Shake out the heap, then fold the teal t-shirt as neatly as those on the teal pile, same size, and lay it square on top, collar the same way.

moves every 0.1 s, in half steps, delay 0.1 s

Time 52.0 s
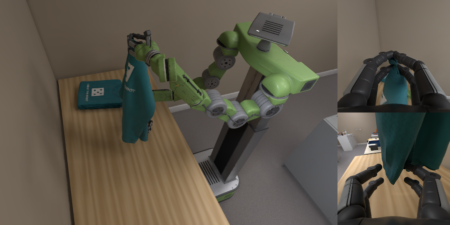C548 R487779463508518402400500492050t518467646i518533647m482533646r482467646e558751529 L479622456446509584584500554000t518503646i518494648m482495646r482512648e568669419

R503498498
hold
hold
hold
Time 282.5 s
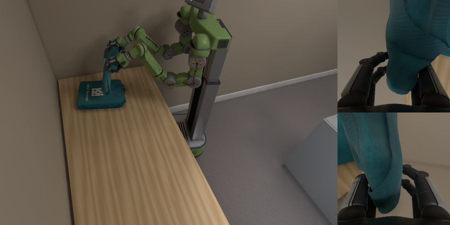C548 R416737609417554488446416492005t518489643i518509645m482510645r482492644e523752640 L423737557417555488554584508003t519511643i518492645m482489645r482508645e530758560

R467500491 L471498489
R466500489500498500500 L469500490
R465498490 L466498489
R465498490 L466498489501498502500
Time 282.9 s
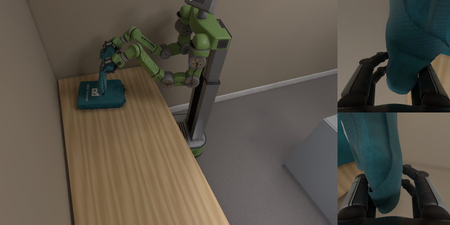C548 R409737607417555488446416492005t518489643i518509645m482510645r482492644e518750639 L416738555417555488554584508003t519511643i518492645m482489645r482508645e525756559

R465498490 L466498489
R465500490 L467498491
R466498492 L467500491
R466500492 L467500491498500501500
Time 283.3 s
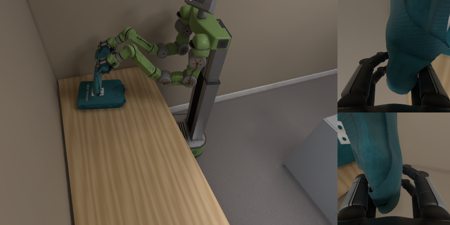C548 R401738605417555488446416492005t518489643i518509645m482510645r482492644e512747637 L409738553417555487554584509003t519511643i518492645m482489645r482508645e520753558

R466500492498498501500 L467500491
R466500492 L467500491
R466500492 L467500491
R465500490 L466500492
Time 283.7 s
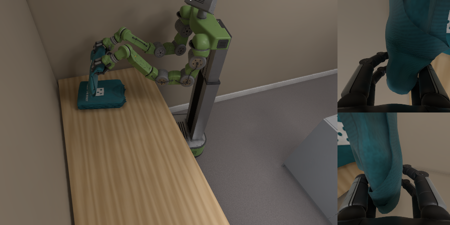C548 R393738603417555487446416492005t518489643i518509645m482510645r482492644e507745635 L401738551417555487554584508003t519511643i518492645m482489645r482508645e515751558

R466500492501498502500 L466500492
R464500493 L466500492500498500500
R464502493 L466500492
R462500494 L464500493
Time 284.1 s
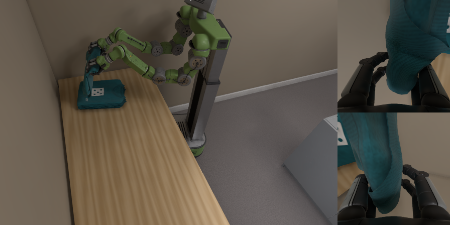C548 R384739601417555486446416491005t518489643i518509645m482510645r482492644e501741634 L393739549418555486554584509003t519511643i518492645m482489645r482508645e510747557

R462502494 L462500494
R459502493 L459502493
R459504493 L458504491
R459506493 L461506492
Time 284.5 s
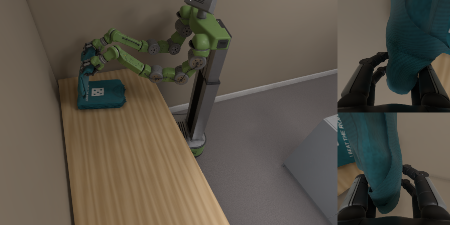C548 R376740600417555486446416491005t518489643i518509645m482510645r482492644e495737632 L384740548418555486554583509002t519511643i518492645m482489645r482508645e505743556

R462508494 L464508493
R467508494 L467508494
R473508497 L472508495
R478512498 L479512496
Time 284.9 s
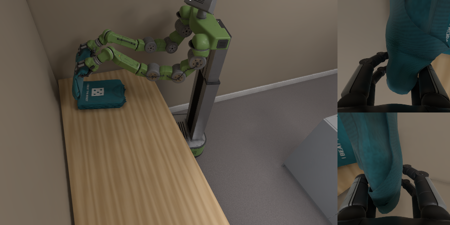C548 R367742598417555487446416491005t518489643i518509645m482510645r482492644e489733631 L376742546418555486554583509002t519511643i518492645m482489645r482508645e500738556

R486518499 L485518497
R490522499 L490522499
R496522500 L497524499
R498518501 L500516500
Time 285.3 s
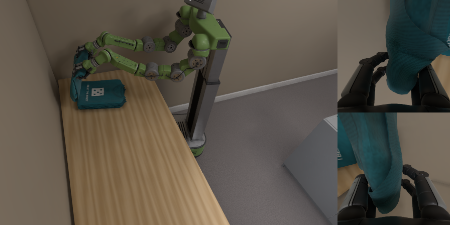C548 R363746598417554486446416491005t518489643i518509645m482510645r482492644e487732630 L372746546418555486554584509002t519511643i518492645m482489645r482508645e497737555

R503508501 L502508499
hold
L504498500
hold
hold
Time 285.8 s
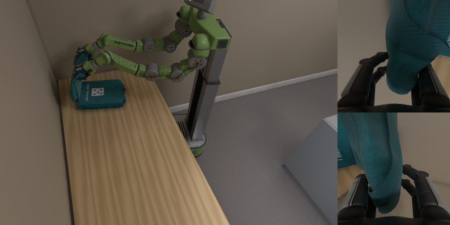C548 R363748598417554486447416491005t518489643i518509645m482510645r482492644e487733631 L372748546417555486554584509002t519511643i518492645m482489645r482508645e498738555

L503498501
hold
L505496502
L505496502
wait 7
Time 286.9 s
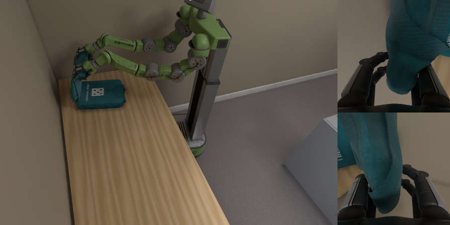C548 R363748598417554486447416491005t518489643i518509645m482510645r482492644e487733631 L372748546417555486554584509002t519511643i518492645m482489645r482508645e498738555

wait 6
R501504502 L500504500
R498512501 L497512499
R497520499 L496520498
R498524501 L496524498501502502500
R505526502 L504528500
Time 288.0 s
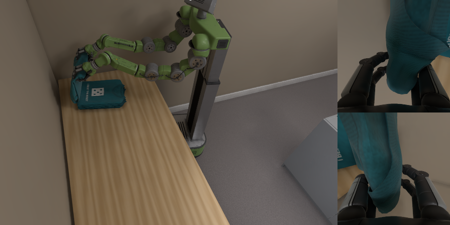C548 R362751598417554486446416491005t518489643i518509645m482510645r482492644e486733630 L371751546417555486554584509002t519511643i518492645m482489645r482508645e497738555

R513526502 L513526502
R525522504 L525522504498500501500
R534520508 L533520506
R537520509 L538522506
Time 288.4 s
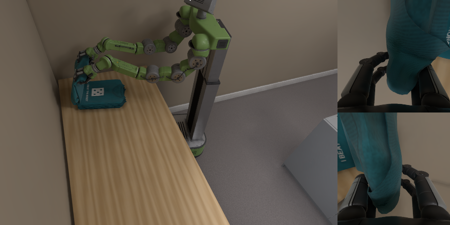C548 R364757598417554486446416491005t518489643i518509645m482510645r482492644e489738631 L373757546417554487554584509002t519511643i518492645m482489645r482508645e500743555

R536520507 L536522507
R532522505499500498500 L532522505
R531524506 L530524504
R531524506 L530522504
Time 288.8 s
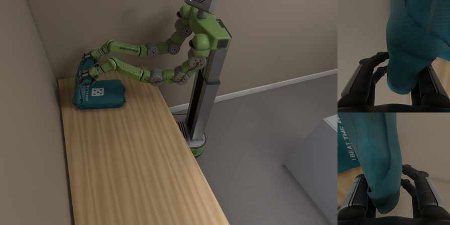C548 R371761599417554486446416491005t518489643i518509645m482510645r482492644e495744633 L380762547417554487553584508002t519511643i518492645m482489645r482508645e506750556

R531524506 L532524505
R531524506 L532522505
R531522506 L531524506
R531524506 L528524505
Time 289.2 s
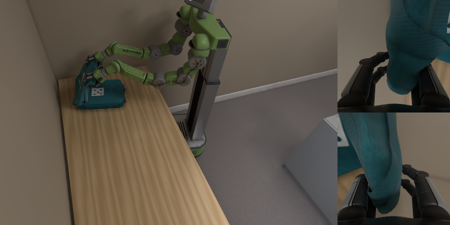C548 R377766600417555486446416491005t518489643i518509645m482510645r482492644e500750634 L386767548417554487553584509002t519511643i518492645m482489645r482508645e512756556

R528524505 L528524505
R528526505 L528526505
R529526507499500503500 L530526504
R529526507 L530526504499500503500
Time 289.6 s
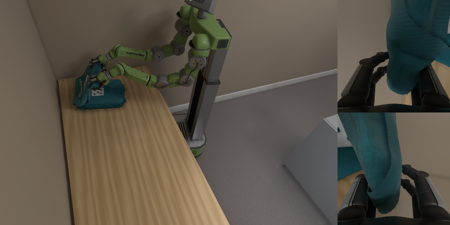C548 R383772601418555486446416491005t518489643i518509645m482510645r482492644e506755636 L391772549417554487553584509002t519511643i518492645m482489645r482508645e517761556

R529526507 L528526505
R528524505 L528526505
R526526506 L528526505
R526528506 L526526506
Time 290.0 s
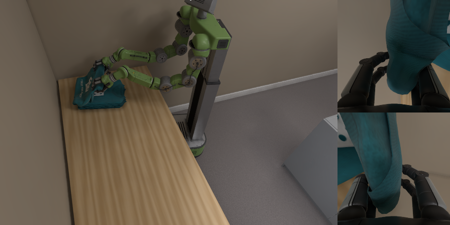C548 R389778602417554486447416491005t518489643i518509645m482510645r482492644e512760638 L397778550416553486552585508002t519511643i518492645m482489645r482508645e524766557

R528528505499500503500 L526528506
R528526505 L528526505499500503500
R528526505 L528528505
R528526505 L527526503
